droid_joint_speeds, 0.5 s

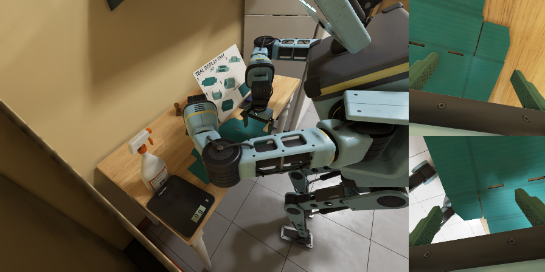R joints 121 9 -98 115 -92 83 33, 350 24 59, -1 -1 -100, 95 -31 -1, 110. L joints 115 35 -90 92 85 -87 -51, 555 176 60, 1 0 -100, 95 -31 1, 110. Torso joints 360. Base. Camera 247 677 658, 37 -62 -69, -90 -41 -12

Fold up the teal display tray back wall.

[0.02, -0.17, 0.02, -0.08, -0.01, 0.04, 0.16, 0.00, 0.04, -0.12, -0.03, -0.11, 0.07, -0.04, -0.03, 0.00, 0.000, 0.000, 0.000, 0.000]
